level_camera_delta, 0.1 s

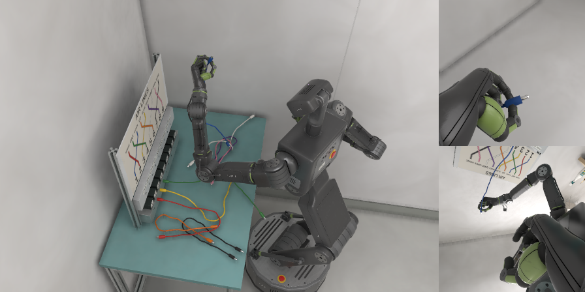R 378 1429 1434, -19 -98 2, -84 15 -51, 17, tips 17 24 107, 17 69 108, 6 44 74, -10 40 66, -21 39 59. L -49 1077 1362, 67 -30 68, 73 42 -54, 1, tips 18 -35 106, 18 -57 107, 7 -45 63, -10 -43 55, -22 -42 50. Base. Camera 1746, -1 77 64, 100 2 0

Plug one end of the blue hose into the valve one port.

R500500500500500500501t500500500i500501500m500500500r500500500l500500500 L498490495503501499499t503477485i505523483m500500500r500500500l500500501 B500500500
